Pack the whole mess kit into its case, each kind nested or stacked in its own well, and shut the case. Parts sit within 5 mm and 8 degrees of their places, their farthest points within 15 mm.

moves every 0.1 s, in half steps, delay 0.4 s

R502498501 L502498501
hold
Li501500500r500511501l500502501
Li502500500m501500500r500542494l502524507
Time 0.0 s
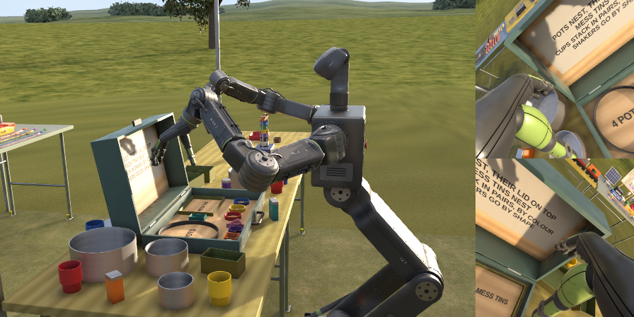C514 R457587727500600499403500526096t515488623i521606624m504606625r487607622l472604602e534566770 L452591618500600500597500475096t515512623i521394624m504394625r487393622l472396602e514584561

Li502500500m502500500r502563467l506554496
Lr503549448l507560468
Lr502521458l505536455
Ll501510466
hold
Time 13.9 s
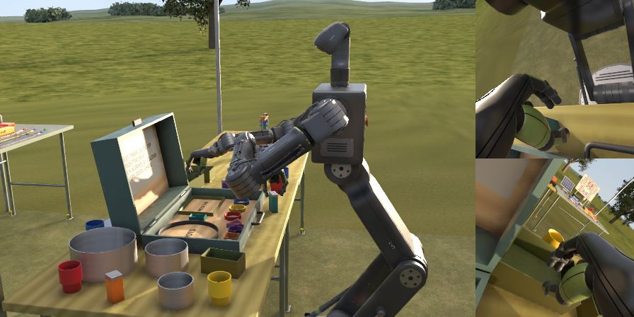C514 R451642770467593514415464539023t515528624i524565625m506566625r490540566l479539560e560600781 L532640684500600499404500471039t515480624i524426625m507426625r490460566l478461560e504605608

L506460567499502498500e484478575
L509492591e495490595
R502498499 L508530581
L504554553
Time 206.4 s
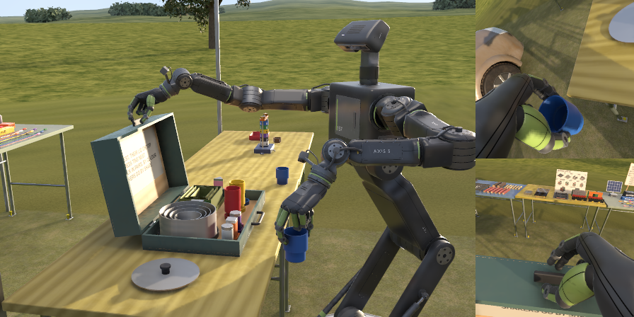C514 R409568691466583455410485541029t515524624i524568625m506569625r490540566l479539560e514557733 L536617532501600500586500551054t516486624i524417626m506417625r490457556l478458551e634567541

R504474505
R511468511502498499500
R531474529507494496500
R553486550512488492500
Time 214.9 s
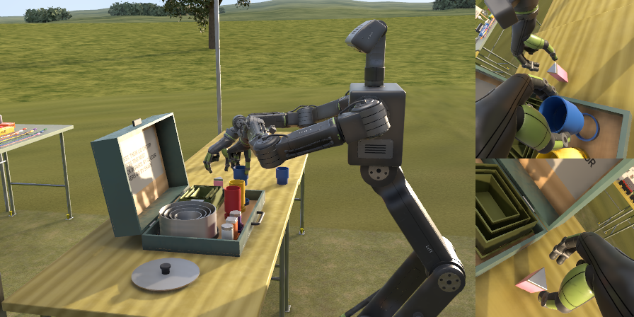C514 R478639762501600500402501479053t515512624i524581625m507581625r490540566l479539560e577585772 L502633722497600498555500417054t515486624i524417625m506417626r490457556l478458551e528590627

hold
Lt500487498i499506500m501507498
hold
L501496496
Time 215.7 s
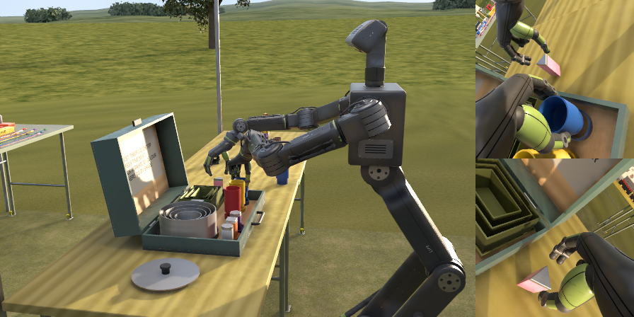C514 R479641763500600500402500480053t515512624i524581625m507581625r490540566l479539560e577586772 L502641722497600498555500417054t515487624i524417625m506417625r490457556l478458551e529593627

hold
hold
R501504496 L501502496501500498500
R501516496 L500510494503500495500
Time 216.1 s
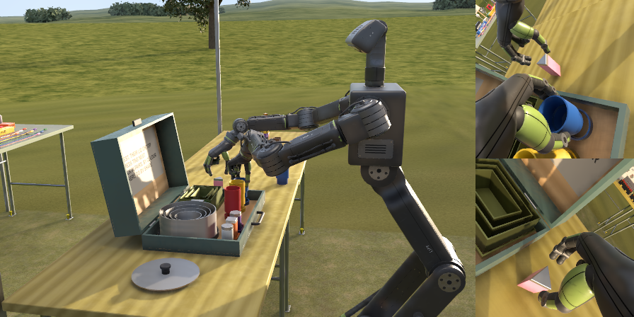C514 R479641762501600500402500480053t515512624i524581625m507581625r490540566l479539560e577586772 L502641722497600498555500417054t514486624i524417626m506416625r490457556l478458551e529593627

R501528496 L500520494
R501532496t500507500i500494500m500494500 L503526495501502498500
R501528496t500513500i500488500m500488500 L503524497
R503520497502498499500t500512500i500488500m500488500 L503520497t501488499i500506500m500507499
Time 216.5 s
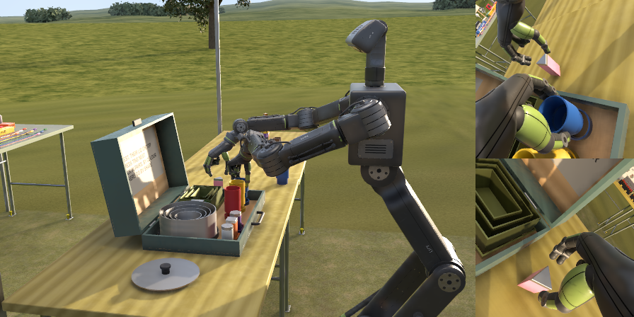C514 R479642762500600500402500480053t515512624i524581625m507581625r490540566l479539560e577587772 L502642722499600499555500417054t515486624i524417626m506416625r490457556l478458551e530593626

R503508497t500510500i499488500m500487500 L504510499t500496500i500502500m500502500
R501500498500500500500t500509500i499495500m500494500 Lt500501500i500499500m500499500
R501498498t500498500i500495500m500499500 L501498498t500503500i500496500m500497500
Rt500503499i500498499m500497499 Lt500504500i500495500m500495500
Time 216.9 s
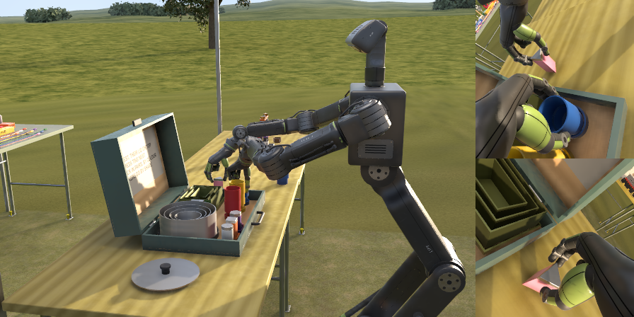C514 R478649762501600500402501479032t515523624i524570625m507570626r490540566l479539560e576589770 L502647721500600499555500416054t515486624i524417626m506416625r490457556l478458551e531596626

Rt501509497i499495498m499494497r500501498l500500498 Lt500509500i500493500m500493500r500501502l501502502
Rt501516496i499494498m499492497r500500497 Lt501507500i500497500m500497500r500502506l500501503
Rt501516496i499493498r500500497l501500497 Lt501504500r500502506l500501504
Ri499492498r500500497 Lr500500502l500501503
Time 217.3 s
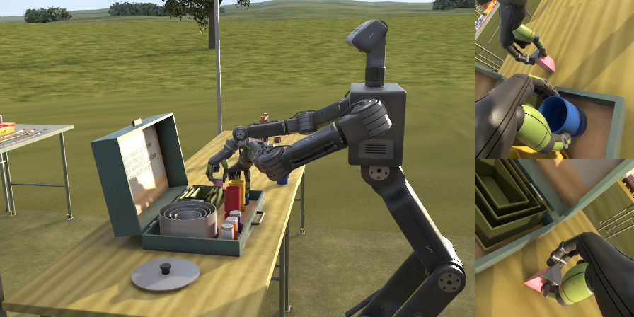C514 R478649762501600500402501479027t515524625i524565626m507566626r490540566l479539560e576590770 L502648721500600499555500416061t514490624i524414626m506413625r490457556l478458551e531596626

Rr500500497l501501497 Lm500501500r500500502l501502504
Rm500493497r500500497 Lr500500502l501501504
Rr500500497l500500498 Ll501501503
Rr500501497l500500498 L501496498r500500502l500500502
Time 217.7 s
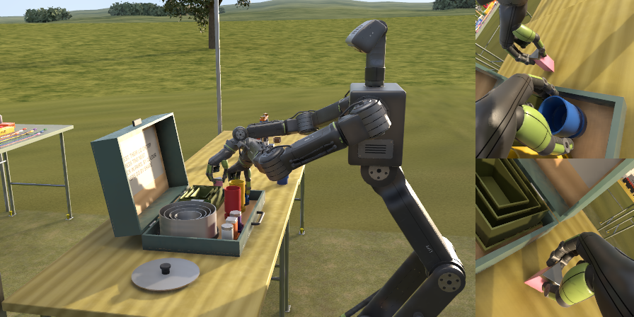C514 R478649762501600500402501479022t515527624i524565625m506564625r490540562l479539557e576590770 L502648721500600499555500416071t515496624i524410626m506410625r490459562l478460555e531596626

L501482498r500500502l500500501
L501466498
Rm500493498r500501498l500501498 L501442496
R501494498 L500422492500498500500t500494500i500504500m500506500e480462495
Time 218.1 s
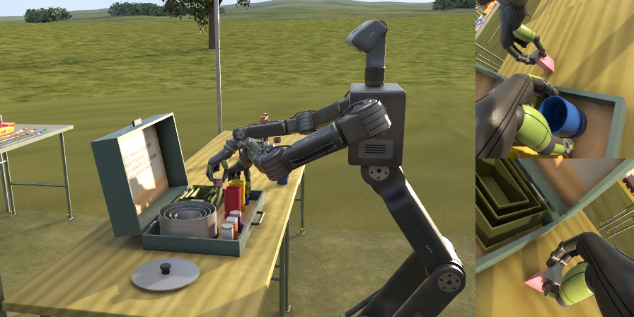C514 R478649762501600500402501479022t515527624i524564625m506564625r490540559l479539554e576590770 L502648721500600499555500416071t515496624i524410626m506410625r490459564l479461559e531596626

R501482498e497488503 L494408477500496500500t500488500i500511500m500512500
R501464498r499501499l500501499 L486408458500494500500t500489500i500511500
R503440495 L477424434500490500500t500496500i500504500m500505500
R504422491 L470448413500488500500t500497500i500503500m500502500
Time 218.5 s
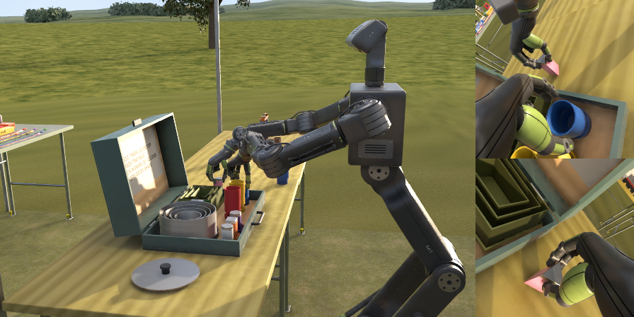C514 R478649762501600500402501479022t515527624i524564625m506564625r490542557l479541551e576590770 L502637721500600500555500417068t515495624i524411626m506412626r490459566l478461560e528591625

R506406478 L466476401499486498500t500499500m500502500
R509404458 L463494398499484498500t500493499i499505499m500505499r500500498l500500498
R513416434500498500500 L463506396498484501500t500498500i500502500m500502500r500500501l501500500e502500418
R517432419 L463510398498486501500t500501500i500499500m500499500e507500419
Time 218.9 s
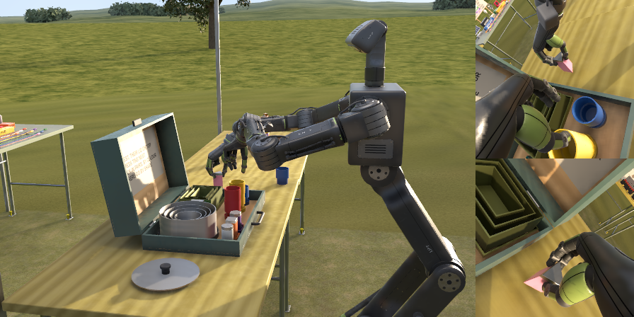C514 R478638761501600500402501479022t515527624i524564625m506564625r490542556l478541551e576585773 L497621708500600500561500421049t515485625i524421626m506422626r490459566l478461560e524585614

R519450405499496498500 L464512400500486500500l500500501e511502422
R522462398 L463512398500484500500i500499500
R522466394500496500500e477488486 L463512396500484500500
R521468397 L463514398500486500500
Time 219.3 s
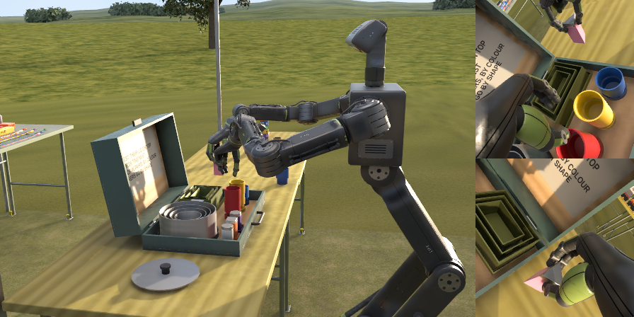C514 R480621749500600500402500478022t515527624i524564625m506564625r490542556l478542551e576579775 L489622687500600499569500428043t515482624i524424626m506425625r490460566l479461559e524585596

R521466397500498500500 L464512400500486500500
R521468397500496500500 L464512400498484501500
R521466397500496500500 L464510400500484500500
R521468397 L463512398500484500500e526488445
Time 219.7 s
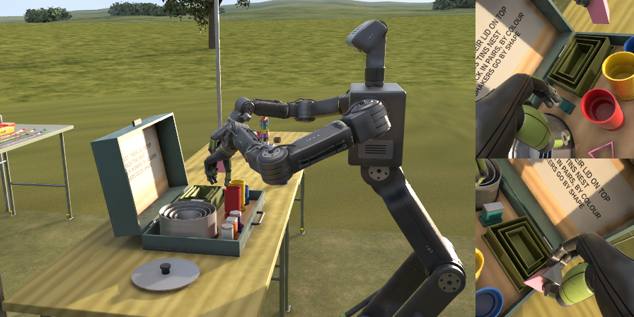C514 R484614727501600500403501476022t515527624i524564625m506564625r490542556l478541551e572577772 L481625665500600500577500436046t515484624i524423626m506423625r490459566l478461560e528586579

R521468397499496498500 L463512398500484500500
R522470398e457484450 L464510400498484501500
R523476398500496500500e458484445 L464512400498486501500
R523484398e458490437 L464512402500486500500
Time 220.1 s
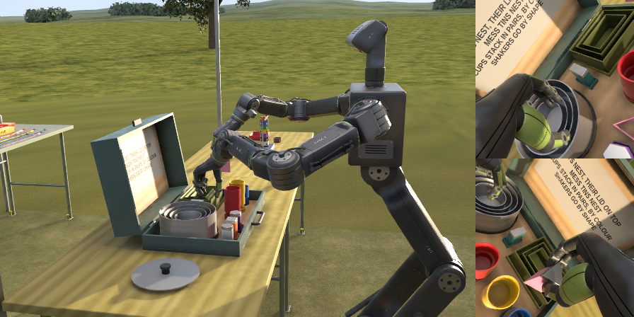C514 R488607705501600500403501474022t515527624i524564625m506564625r490542556l478541551e564575764 L473628643500600500584500446046t515484624i524423626m506423625r490459566l478461560e534585566

R522506398500498500500e463504435 L464512402500484500500
R521526405498496501500e470514436 L464510402500484500500
R517554420 L464510400500484500500
R513578442 L464510402498484501500
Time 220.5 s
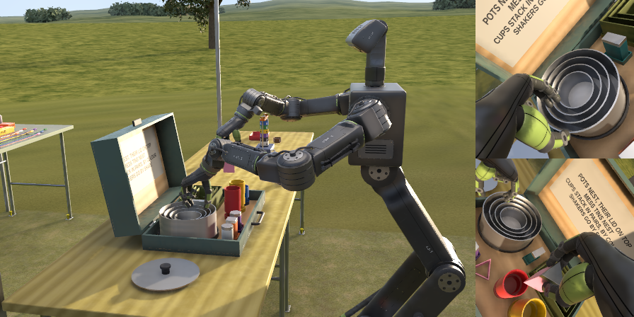C514 R492603683501600501404501472022t515527624i524564625m506564625r490542556l478542551e555573752 L464631621501600499589499455046t515484624i524423626m506423625r490459566l478461560e540583557

R510594462 L465510404498484501500
R507600479 L465512404498484501500
R504594493 L465516404501486502500
R504582499e513536494 L469526411501486502500
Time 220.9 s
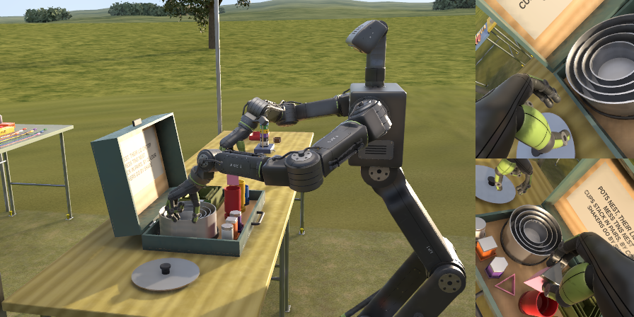C514 R495614665501600500405501470022t515527624i524564625m506564625r490542556l478541551e550578741 L456633600501600500594499466046t515484624i524423626m506423625r490459566l478461560e544581552

R504560501 L477544434498490501500
R503538503 L487560460498494501500
R503518503 L496556485
L501536498
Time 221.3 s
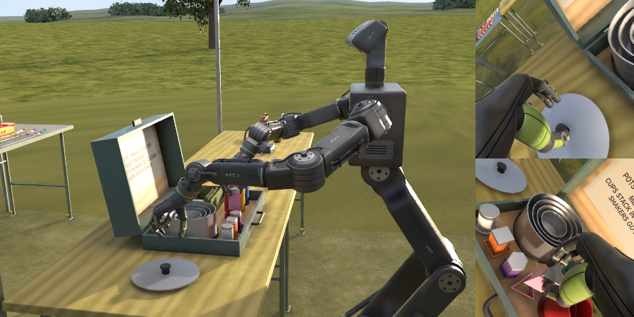C514 R496634662501600500405501470022t515527624i524564625m506564625r490542556l478542551e553589738 L448638579501600500597499477046t515484624i524423626m506423625r490459566l478461560e544582552

L503516503
hold
R502498501
hold
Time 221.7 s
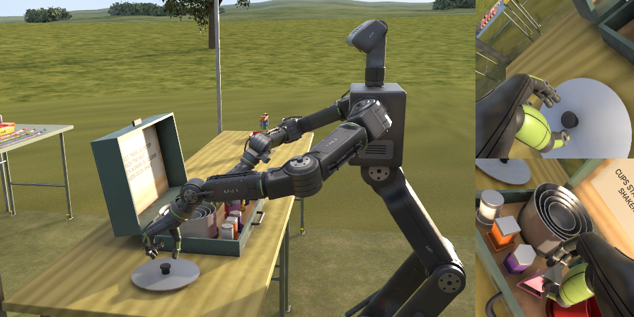C514 R496640662501600500405501470022t515527624i524564625m506564625r490542556l478542551e554591738 L446649573501600500598499479046t515484624i524423626m506423625r490459566l478461560e543586556

hold
hold
R503498503
Rt500515496i498493498m501494498r500501500 L504494505
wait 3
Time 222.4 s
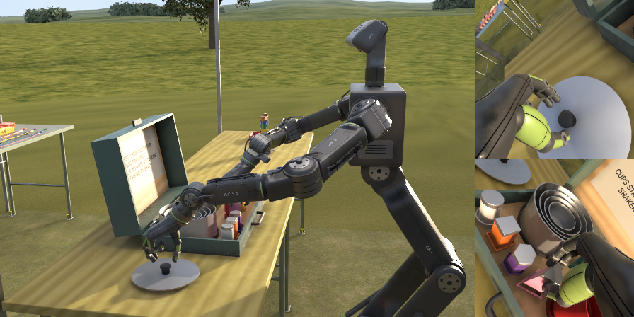C514 R496640662501600500405501470022t515527624i524564625m506564625r490542556l478541551e554591738 L446650573501600499598499479046t515484624i524423626m506423625r490459566l478461560e543587556

R503502503502502501500t501517495i498491498m500492497 L504504501
R505508503505504503500 L504514501500498500500
R504516501 L502526501
R504524501502502501500i498491497 L502532501t500494500i500506500m500506500
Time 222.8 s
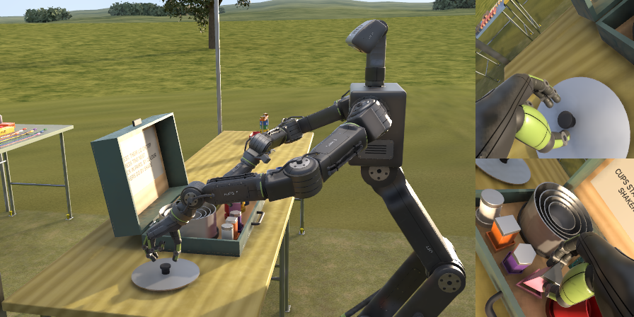C514 R496640662501600500405501470022t514527624i524564625m506564626r490543556l478541551e554591738 L446650574501600499598499479046t515484624i524423626m506423625r490459566l478461560e543586556

R503526503 L504528501t500488500i500512500m500512500
R502522501501500502500t501513497i499493498m500494498 L504518501t500488500i500513500m500512500
R502512501t500504499i500498499m500498499 Lt500489500i500511500m500511500
R502502501t500499500i500501500m500501500 L502500501t500498500m500505500
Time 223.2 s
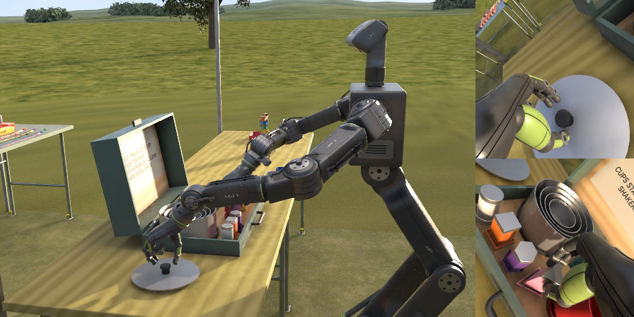C514 R496643662500600503404501472022t514527624i524564625m506564626r490543556l478541551e555593737 L446654574501600499598499480045t515484624i524423626m506423625r490459566l478461560e542589558

Rt500497500i500504500m500503500 Lt500498499i500502499m500501499r500500499
Rt500495500i499505500m500505500 Lt501490497i499505498m500503498r500500497l501499498
Rt500487500i500515500m500516499r500498504l500499503 Lt502483495i498507497m500506497
Rt501491500i499514500r500499503 Lt502483495i498508497m500507497r500500497l501500497
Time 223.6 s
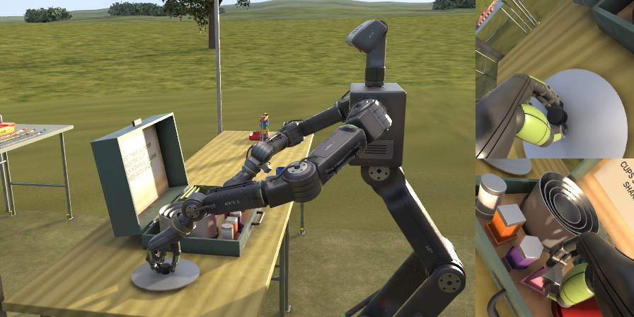C514 R496647662499600503404500472024t514526624i524565625m506565626r490543556l478541551e555595737 L447658574501600499598499480020t515472625i524436626m506437626r490459566l478461560e542590559

Ri500507500m500508500r500498506l501498506 Lt502483495i499510497m500508497r500500497l501500497
Rm500500501r500500504l501499503 Lr500500497
Ri500498500m500498500r500500504 Lt501484495r500500497l500500498
Rr500500502l500500502 Lr500500497l500500498
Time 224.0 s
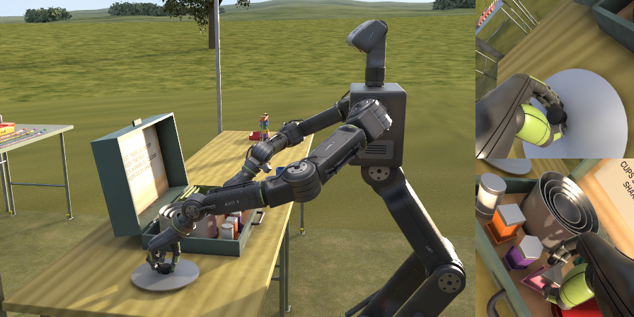C514 R496647663499600503404500472044t514517624i524576625m506576625r490542558l478541552e555595737 L446658574501600499598499480017t515470624i524438625m506438625r490459564l479460558e542590559

Rr500500502l500500503
Rr500500502l500500502 Lr500499497l500499498
Rl501500502
R502496501r500499501
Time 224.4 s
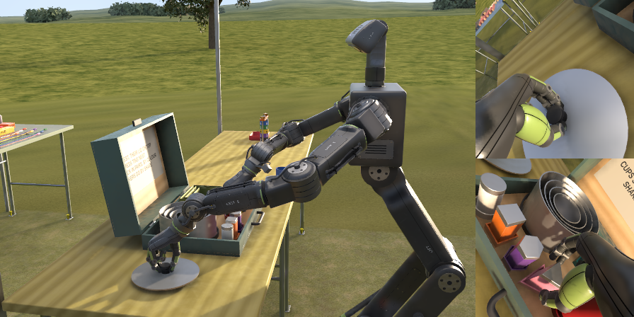C514 R496647663499600503404500472049t515515624i524579625m506579625r490541563l478539556e555595737 L446658573500600499598499480016t515470624i525438625m507438625r490460560l479460555e542590559

R502482501r500499501 Lr500499499l500499499
R502466501
R504444505
R508426512500498500500t500494500i500506500m500507500e488462516 L503494503t502484495r499499499l500499499
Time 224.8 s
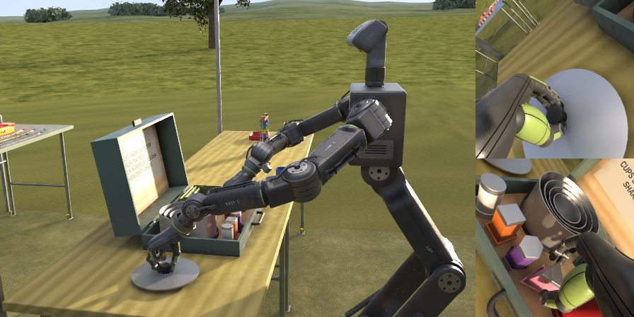C514 R496647663499600503404500472049t515515624i524579625m506578625r490541565l479539559e555595737 L446658573500600499598500480016t515470624i525438625m507438625r490459557l479459552e542590559

R515416531500494500500t500487500i500514500m500514500e494454537 L503482503
R523420554500490500500i500512500 L503464503e499482490
R532440578499488498500 L504440505e501472483
R539466595499484498500 L505420511e503468481
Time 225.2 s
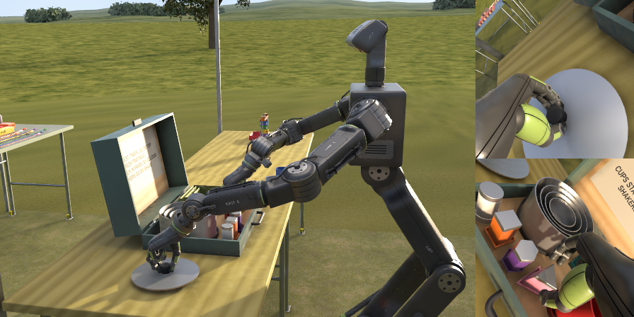C514 R497639663499600503404500472049t515514624i524579625m506579625r490540566l479539560e554590739 L446658573500600499598499480016t515470624i525438625m507438625r490458557l478458552e542590559

R542484600499482498500 L508406527500502500500e501468483
R543494602499482498500 L508404543500506500500e499468488
R541496603500484500500 L511414563500508500500e495472495
R541496601500484500500 L514432579500508500500
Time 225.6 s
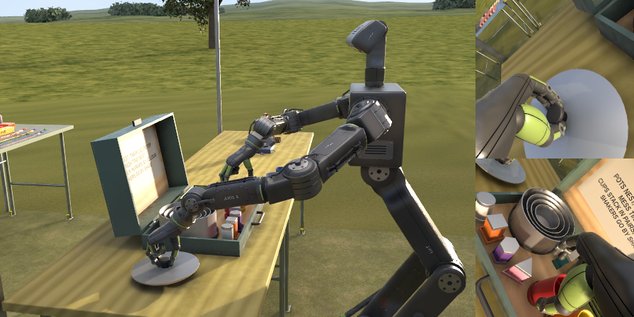C514 R502624676499600503406500465075t515502624i524592625m506592625r490540566l479539560e559583755 L446650574500600499598499480016t516469623i525438625m507438625r490457556l478458551e543585555

R541496601499482498500 L516452593500510500500
R541496603499482498500 L516468601500512500500
R541496603499482498500 L517478607500512500500
R542496600499484498500 L517482607502512499500
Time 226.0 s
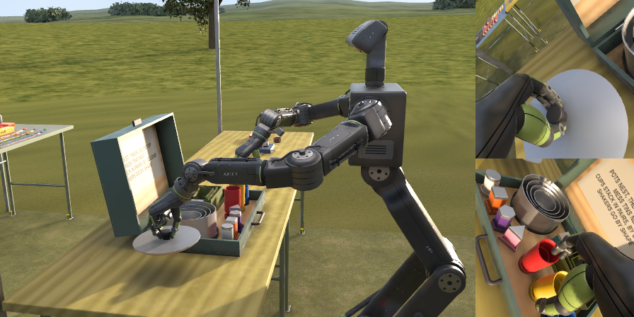C514 R510623697499600503412500453075t515502624i524592625m506592625r490540566l479539560e576580774 L448632585500600499597500476016t516469623i525438625m507438625r490457556l478458551e542579553

R541496601500484500500 L517484607502512499500
R541496601500482500500 L517484605500512500500e469498544
R541496601499482498500 L517486605500512500500
R542496600499482498500 L516488603500510500500
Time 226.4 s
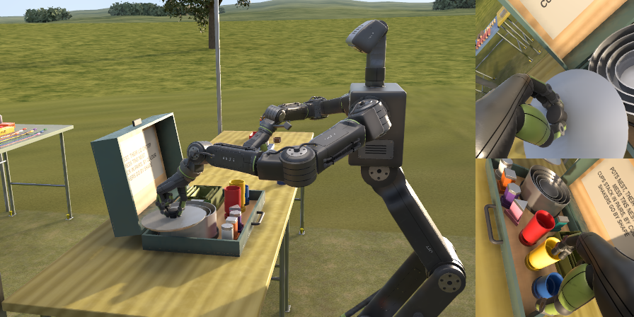C514 R519622719499600502419501442075t515502624i524592625m506592625r490540566l479539560e596574786 L451626606500600499595499468016t516469623i525438625m507438625r490457556l478458551e538580559

R542496600500482500500 L516500593500510500500
R541494601500482500500 L513510575500508500500
R542496598499482498500 L509520541
R541496596499482498500 L504526513502502501500
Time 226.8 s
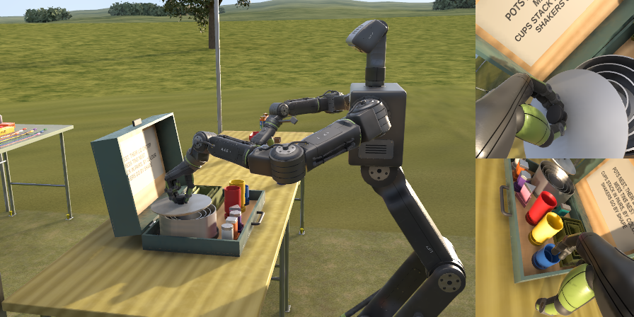C514 R528622741500600501427501432075t515502624i524592625m506592625r490540566l479539560e614569791 L454623629500600499592499460016t516469623i525438625m507438625r490457556l478458551e531580569

R541494596502482499500 L501518498
R541494596502482499500
R540498599502482499500 L501496498500500500500
R539506597500482500500
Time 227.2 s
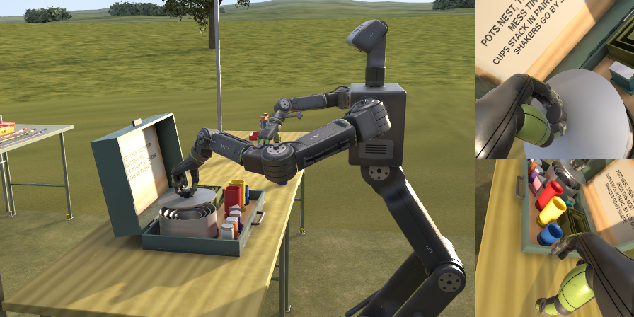C514 R537621763500600500436500423075t515502624i524592625m506592625r490540566l479539560e625565792 L456626643500600499590499456016t516469623i525438625m507438625r490457556l478458551e529583575

R537528589500484500500
R531552574501486498500
R522568548501490498500
R511572524502494499500e477520498
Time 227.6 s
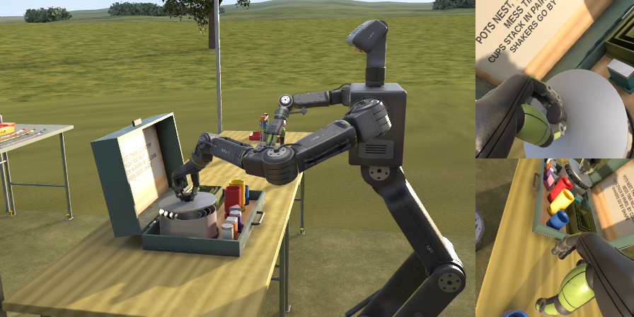C514 R546621784500600500447500415075t515502624i524592625m506592625r490540566l479539560e628564792 L456628642500600499590500456016t516469623i525438625m507438625r490457556l478458551e529584575

R506560507e483514499
R502540499e485510500
R501518498
hold
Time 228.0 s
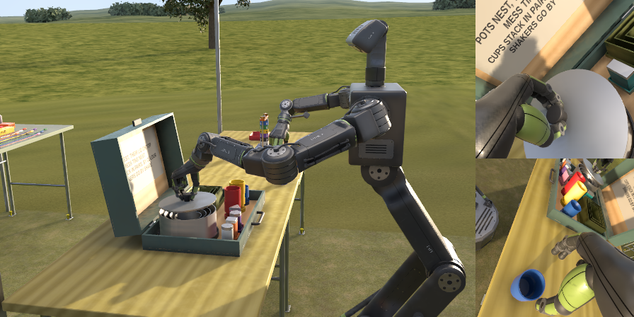C514 R551633798500600499454499411075t515502624i524592625m506592625r490540566l479539560e624568792 L456628643500600499590500456016t516469623i525438625m507438625r490457556l478458551e529583575

R501496498
hold
Lt503485496i497510497m499508497
hold
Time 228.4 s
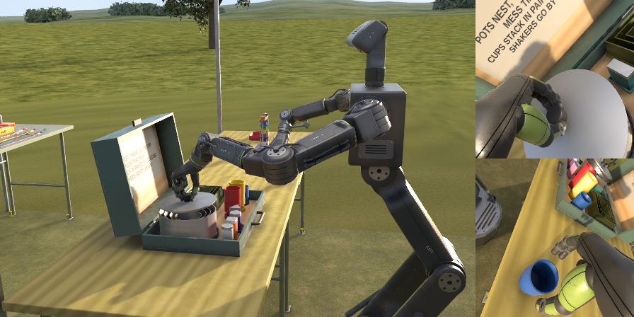C514 R552640799500600500455500411075t515502624i524592625m506592625r490540566l479539560e622569792 L456628642500600499590500456016t516469623i525438625m507438625r490457556l478458551e529584575

L501498498
R501496496 L500500494
R500496494
hold
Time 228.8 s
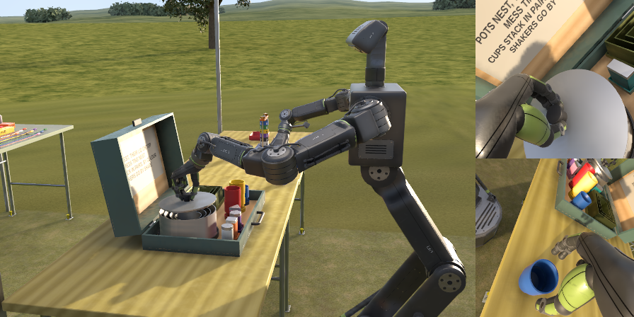C514 R552640799500600500455500411075t515502624i524592625m506592625r490540566l479539560e622569792 L456628643500600499590500456016t517470624i523438625m506439625r490457556l478458551e529584575

Lt500485496
hold
R502502499
R502510499 L504502499501500504500
